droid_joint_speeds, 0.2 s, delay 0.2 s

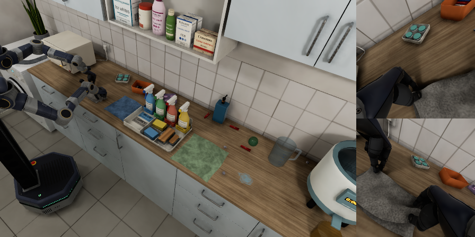R joints 17 56 -72 66 48 -51 26, 606 16 21, -7 20 -98, 92 39 1, 12, tips 16 27 123, 16 65 126, 7 44 70, -10 41 63, -21 39 56. L joints 37 81 -103 71 70 -58 69, 598 197 30, -20 -26 -94, -88 -38 29, 0, tips 15 -37 125, 16 -53 126, 6 -45 63, -10 -43 56, -22 -42 51. Torso joints 636. Base. Camera 334 -1471 1197, 41 58 -70, 85 -52 7

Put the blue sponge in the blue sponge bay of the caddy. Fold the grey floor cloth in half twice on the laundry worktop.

[0.04, -0.03, -0.01, 0.06, -0.03, -0.02, 0.02, 0.62, 0.001, -0.012, -0.003, -0.003, 0.009, -0.001, 0.000, 0.000, 0.010, 0.000, 0.000, 0.000, 0.000, 0.000, 0.000, 0.00, 0.00, 0.00, 0.01, 0.00, 0.00, 0.01, 1.00, 0.000, 0.000, 0.000, 0.000, 0.000, 0.000, 0.000, 0.000, 0.000, 0.000, 0.000, 0.000, 0.000, 0.000, 0.000, 0.000, 0.000, 0.000, 0.00]
